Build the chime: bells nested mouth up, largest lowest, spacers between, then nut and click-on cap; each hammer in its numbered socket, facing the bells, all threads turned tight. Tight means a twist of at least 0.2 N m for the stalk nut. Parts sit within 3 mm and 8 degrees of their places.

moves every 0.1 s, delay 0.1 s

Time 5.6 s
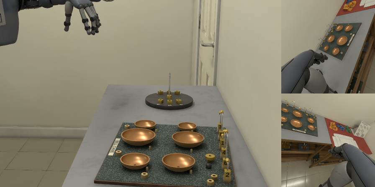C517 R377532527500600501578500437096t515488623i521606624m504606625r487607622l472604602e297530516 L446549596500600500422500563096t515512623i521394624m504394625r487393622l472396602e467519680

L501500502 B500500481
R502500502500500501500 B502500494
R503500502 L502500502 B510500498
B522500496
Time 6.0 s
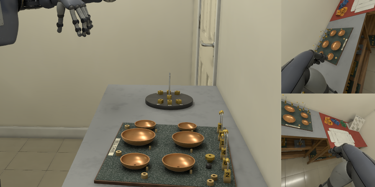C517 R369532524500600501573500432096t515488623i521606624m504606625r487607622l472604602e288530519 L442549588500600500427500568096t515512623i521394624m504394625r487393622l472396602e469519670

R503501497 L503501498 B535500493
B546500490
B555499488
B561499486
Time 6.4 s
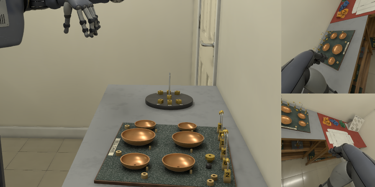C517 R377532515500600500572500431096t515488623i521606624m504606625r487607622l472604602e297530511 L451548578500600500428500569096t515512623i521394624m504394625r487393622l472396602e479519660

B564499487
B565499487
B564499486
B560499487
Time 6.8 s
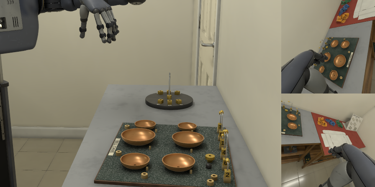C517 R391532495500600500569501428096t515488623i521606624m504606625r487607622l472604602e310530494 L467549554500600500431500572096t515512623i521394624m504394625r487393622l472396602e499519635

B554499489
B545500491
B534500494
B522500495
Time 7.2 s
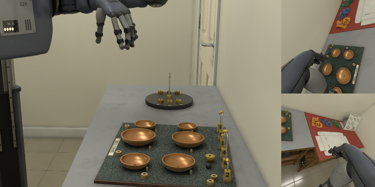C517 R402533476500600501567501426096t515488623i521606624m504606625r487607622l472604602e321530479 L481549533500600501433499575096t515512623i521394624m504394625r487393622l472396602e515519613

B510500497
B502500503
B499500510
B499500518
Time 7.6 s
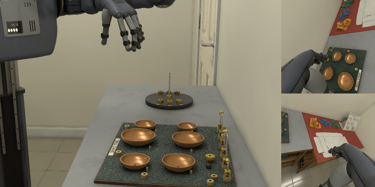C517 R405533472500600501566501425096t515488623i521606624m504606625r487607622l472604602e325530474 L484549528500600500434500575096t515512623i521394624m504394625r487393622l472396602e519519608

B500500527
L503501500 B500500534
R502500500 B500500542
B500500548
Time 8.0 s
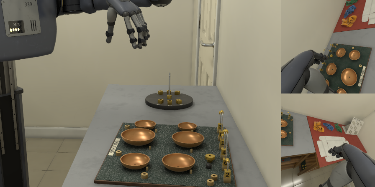C517 R414532474500600501572501430096t515488623i521606624m504606625r487607622l472604602e334530471 L489549536500600500429500570096t515512623i521394624m504394625r487393622l472396602e518519618

R500499502 B500500555
B500500560
B500500566
L501500501 B500500570
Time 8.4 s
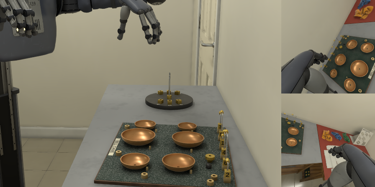C517 R434532480500600501582501442096t515488623i521606624m504606625r487607622l472604602e355530464 L498548554500600500419500558096t515512623i521394624m504394625r487393622l472396602e514519639

B500500575
B500500578
L499500501 B500500581
R500500501 B500500583
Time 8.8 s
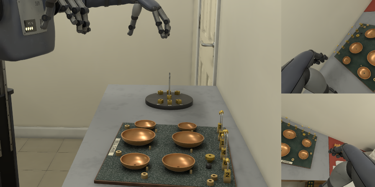C517 R460532494499600500592501461096t515488623i521606624m504606625r487607622l472604602e386530461 L506548580500600500408500539096t515512623i521394624m504394625r487393622l472396602e502519666

B500500585
B500500586
B500500586
B500500585
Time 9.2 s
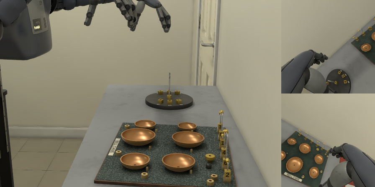C517 R484532516499600500599501486096t515488623i521606624m504606625r487607622l472604602e421530466 L508549611500600500401500515096t515512623i521394624m504394625r487393622l472396602e483519694

B500500583
B500500580
B500500577
B500500573
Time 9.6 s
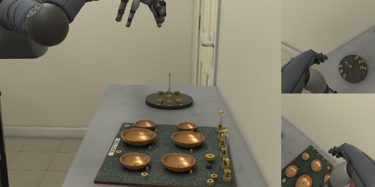C517 R502532543499600500599501510096t515488623i521606624m504606625r487607622l472604602e453530479 L502549641500600500400500490096t515512623i521394624m504394625r487393622l472396602e457519715

B500500569
B500500564
B500500558
B500500552
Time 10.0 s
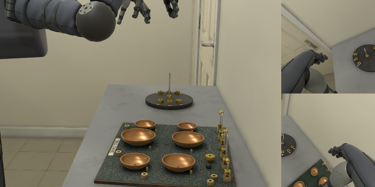C517 R511532569499600500595501531096t515488623i521606624m504606625r487607622l472604602e477530496 L491549664500600500405500470096t515512623i521394624m504394625r487393622l472396602e433519728

L500500499 B500500545
B500500538
R500500499 B500500531
R500500498 B500500524
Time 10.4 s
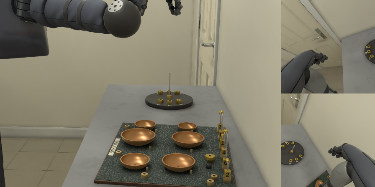C517 R515532587499600500590501543096t515488623i521606624m504606625r487607622l472604602e491530510 L482549678500600500410500457096t515512623i521394624m504394625r487393622l472396602e415519733

L501500499 B500500516
L501499498
R500500499
hold
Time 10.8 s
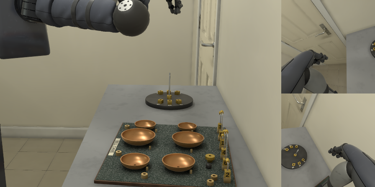C517 R515532593499600500588501548096t515488623i521606624m504606625r487607622l472604602e495530515 L478549683500600500412500452096t515512623i521394624m504394625r487393622l472396602e408519734

L500500500
hold
hold
R500501500 L500501500
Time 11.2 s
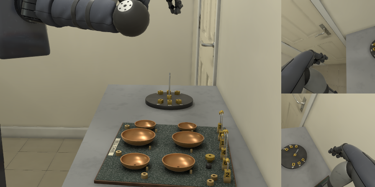C517 R515532593499600500588501548096t515488623i521606624m504606625r487607622l472604602e495530515 L478548683500600500412500452096t515512623i521394624m504394625r487393622l472396602e409519734

R500506500e500507500 L500506500e500506500
R500515500e499514499 L500515499e500514500
R500522500e498518497 L500522500e499520500
R500523500e499521498 L500523500e500522500
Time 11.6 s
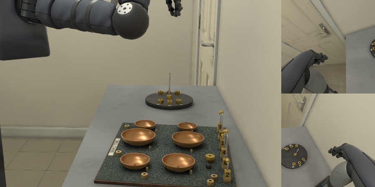C517 R515536593499600500588501548096t515488623i521606624m504606625r487607622l472604602e495533515 L478552683500600500412500452096t515512623i521394624m504394625r487393622l472396602e409522734

R500523500e500523500 L500522500e500523500
R500520500e501523502 L500520500e500522500
R500514500e502518503 L500514500e500517500
Re502508503
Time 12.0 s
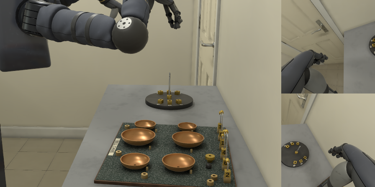C517 R515546593499600500588501548096t515488623i521606624m504606625r487607622l472604602e494542514 L478562683500600500412500453096t515512623i521394624m504394625r487393622l472396602e409532734

hold
hold
L499501500
hold
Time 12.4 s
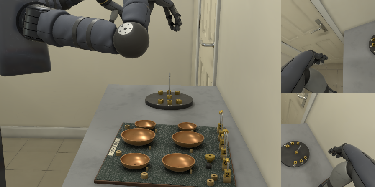C517 R515547593499600500588501548096t515488623i521606624m504606625r487607622l472604602e495544515 L478563683500600500412500452096t515512623i521394624m504394625r487393622l472396602e409533734

hold
Rr500497501
Ri501500500m501500500r500476499l501488505
Ri502500500m502500500r501442481l505457504
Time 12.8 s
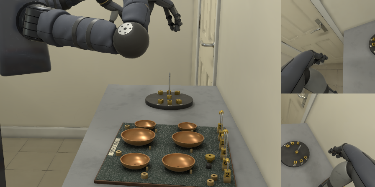C517 R515547593499600500588501548096t515488623i521606624m504606625r487604622l472604603e495544515 L478563683500600500412500452096t515512623i521394624m504394625r487393622l472396602e409534734

Ri502500500r502442455l507438480
Rr503465451l505452456
Rl502481459
Rl500499478
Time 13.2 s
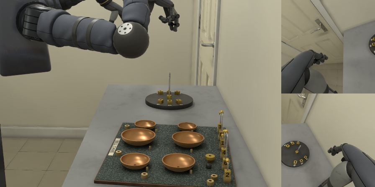C517 R515547593499600500588501548096t515488623i523606624m506606625r490540575l479537574e495544515 L478563683500600500412500452096t515512623i521394624m504394625r487393622l472396602e409534734

Rr500500495l501501493
R501502497500499500500r500501496l501501496
R503510489500496500500l501500498
R506518479500492500500l500500499
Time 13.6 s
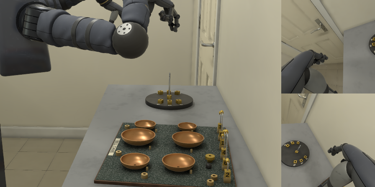C517 R516548592499600500587501549096t515488623i523606624m506606625r490540567l479539560e494544514 L478563683500600500412500452096t515512623i521394624m504394625r487393622l472396602e409534734

R509527468500489500500
R510533461500486500500
R510535458500485500500
R509535458501485500500
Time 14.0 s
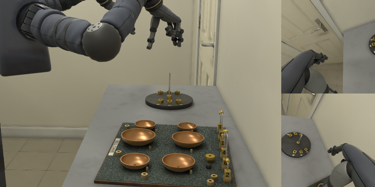C517 R520560578499600499577501564096t515488623i523606624m506606625r490540566l479539560e478543496 L478563682500600500412500453096t515512623i521394624m504394625r487393622l472396602e409534734

R506535458501485500500e446462476
R502535458501485499500e455471485
R496536458500485499500
R490536458500484499500
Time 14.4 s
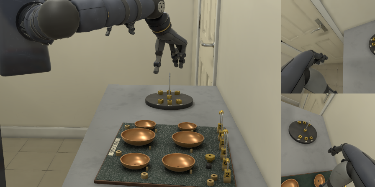C517 R522575561499600500561500579096t515488623i523606624m506606625r490540566l479539560e455527484 L478563683500600500412500452096t515512623i521394624m504394625r487393622l472396602e409534734

R483535460500484500500
R479534462500485500500
R475533463500485500500
R473532464499486500500
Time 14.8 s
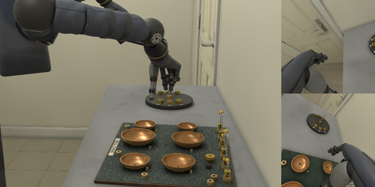C517 R515590543500600500543500590096t515488623i523606624m506606625r490540566l479539560e442523482 L478563683500600500412500453096t515512623i521394624m504394625r487393622l472396602e409534734

R473532465499486500500
R475529468500487500500
R480523475500490500500
R487515483500493500500
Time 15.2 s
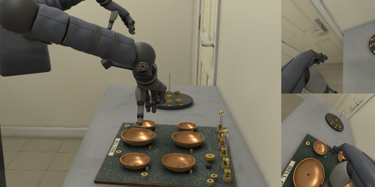C517 R504603529500600501525499597096t515488623i523606624m506606625r490540566l479539560e434524480 L478563683500600500412500453096t515512623i521394624m504394625r487393622l472396602e409534734

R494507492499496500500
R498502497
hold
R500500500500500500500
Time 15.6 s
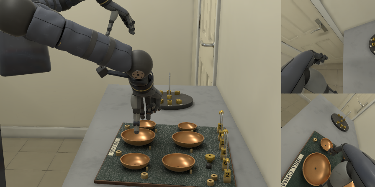C517 R501606526500600500520500598096t515488623i523606624m506606625r490540566l479539560e432525480 L478563683500600500412500452096t515512623i521394624m504394625r487393622l472396602e409534734

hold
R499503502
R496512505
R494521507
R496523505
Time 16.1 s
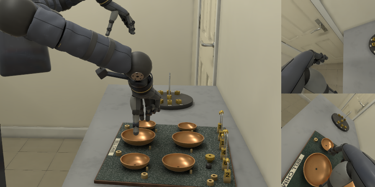C517 R501608527500600500520500598096t515488623i523606624m506606625r490540566l479539560e432525480 L478563683500600500412500452096t515512623i521394624m504394625r487393622l472396602e409534734

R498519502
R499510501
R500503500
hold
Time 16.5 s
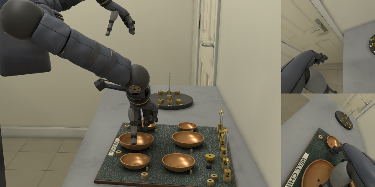C517 R500616528500600500520500598096t515488623i523606624m506606625r490540566l479539560e435527480 L478563683500600500412500453096t515512623i521394624m504394625r487393622l472396602e409534734

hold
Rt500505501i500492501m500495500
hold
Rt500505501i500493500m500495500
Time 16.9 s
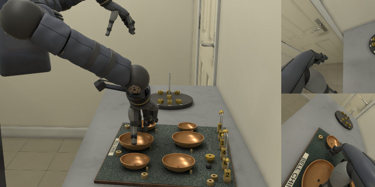C517 R500616528500600500520500598096t515491624i523600625m506603625r490540566l479539560e435527480 L478563683500600500412500452096t515512623i521394624m504394625r487393622l472396602e409534734

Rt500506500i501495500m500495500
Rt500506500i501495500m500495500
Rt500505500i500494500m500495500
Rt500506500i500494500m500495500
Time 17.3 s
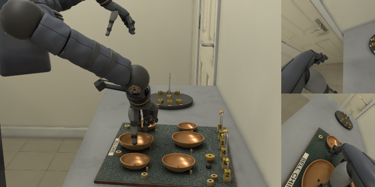C517 R500616528500600500520500598082t515498624i524593625m506597625r490540566l479539560e435527480 L478563683500600500412500452096t515512623i521394624m504394625r487393622l472396602e409534734

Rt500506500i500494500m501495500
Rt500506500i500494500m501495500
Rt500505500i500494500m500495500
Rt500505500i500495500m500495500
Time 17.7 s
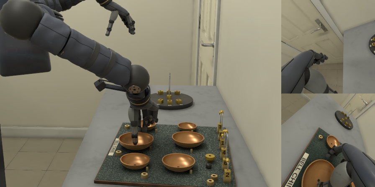C517 R500616528500600500520500598068t515505624i524585625m507591625r490540566l479539560e435527480 L478563683500600500412500452096t515512623i521394624m504394625r487393622l472396602e409534734

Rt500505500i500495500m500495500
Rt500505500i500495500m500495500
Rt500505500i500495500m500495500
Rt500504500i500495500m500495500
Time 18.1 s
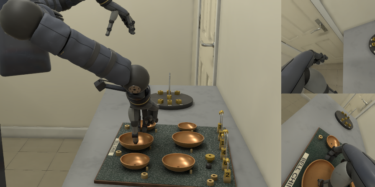C517 R500616528500600500520500598055t515511624i524578625m506584625r490540566l479539560e435527480 L478563683500600500412500452096t515512623i521394624m504394625r487393622l472396602e409534734

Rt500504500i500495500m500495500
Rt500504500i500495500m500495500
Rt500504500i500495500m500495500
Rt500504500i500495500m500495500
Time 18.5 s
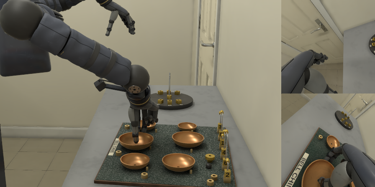C517 R500616528500600500520500598044t515516624i524572625m506578625r490540566l479539560e435527480 L478563683500600500412500452096t515512623i521394624m504394625r487393622l472396602e409534734

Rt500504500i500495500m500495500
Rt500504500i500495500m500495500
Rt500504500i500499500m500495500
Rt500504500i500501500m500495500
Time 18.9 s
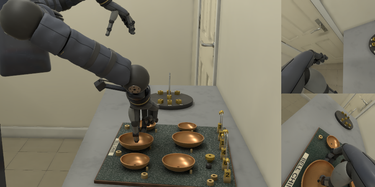C517 R500616528500600500520500598033t515521624i524566625m506571625r490540566l479539560e435527480 L478563683500600500412500452096t515512623i521394624m504394625r487393622l472396602e409534734

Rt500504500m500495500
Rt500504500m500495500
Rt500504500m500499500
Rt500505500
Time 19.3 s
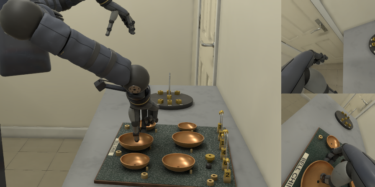C517 R500616528500600500520500598027t515526624i524568626m506566626r490540566l479539560e435527480 L478563683500600500412500452096t515512623i521394624m504394625r487393622l472396602e409534734

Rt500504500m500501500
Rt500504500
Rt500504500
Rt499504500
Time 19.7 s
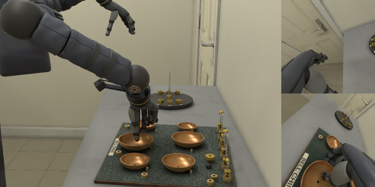C517 R500616528500600500520500598022t516531624i524568626m506567626r490540566l479539560e435527480 L478563683500600500412500452096t515512623i521394624m504394625r487393622l472396602e409534734

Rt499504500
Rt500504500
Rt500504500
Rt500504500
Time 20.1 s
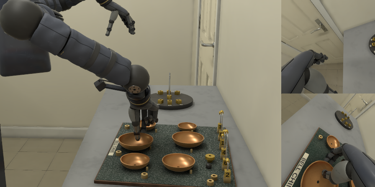C517 R500616528500600500520500598017t515536624i524568626m506567626r490540566l479539560e435527480 L478563683500600500412500452096t515512623i521394624m504394625r487393622l472396602e409534734

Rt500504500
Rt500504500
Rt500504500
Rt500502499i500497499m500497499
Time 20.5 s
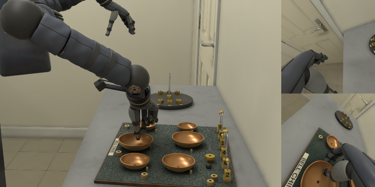C517 R500616528500600500520500598012t515540624i524568626m506567626r490540566l479539560e435527480 L478563683500600500412500452096t515512623i521394624m504394625r487393622l472396602e409534734

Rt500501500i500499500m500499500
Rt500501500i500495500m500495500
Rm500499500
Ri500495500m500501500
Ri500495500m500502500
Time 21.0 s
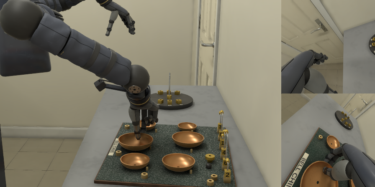C517 R500616528500600500520500598006t515543624i524563625m506564626r490540566l479539560e435527480 L478563683500600500412500452096t515512623i521394624m504394625r487393622l472396602e409534734

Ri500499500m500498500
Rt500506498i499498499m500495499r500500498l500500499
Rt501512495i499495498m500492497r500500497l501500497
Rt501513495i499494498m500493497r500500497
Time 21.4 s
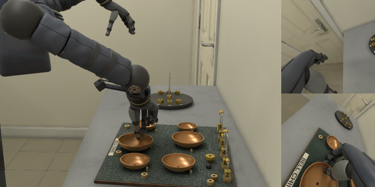C517 R500616528500600500520500598003t515544624i524561625m506563625r490540566l479539559e435527480 L478563683500600500412500452096t515512623i521394624m504394625r487393622l472396602e409534734

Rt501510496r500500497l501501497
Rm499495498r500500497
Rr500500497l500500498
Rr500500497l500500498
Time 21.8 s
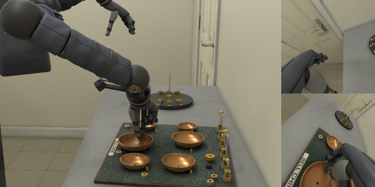C517 R500616528500600500520500598000t515547623i524560625m507561624r490540562l479540556e435527480 L478563683500600500412500452096t515512623i521394624m504394625r487393622l472396602e409534734

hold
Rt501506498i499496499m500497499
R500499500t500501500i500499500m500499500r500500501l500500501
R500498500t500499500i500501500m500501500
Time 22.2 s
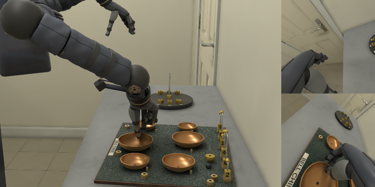C517 R500616528500600500520500598000t515547623i524560625m506561625r490540559l479540554e435527480 L478563683500600500412500452096t515512623i521394624m504394625r487393622l472396602e409534734

R500498500t500498500i500502500m500502500
R500498500t500497500i500504500m500504500
R500496500t500493500i500506500m500505500r500500501
R499494500t500479501i500513500m500513500r500500502l500500502
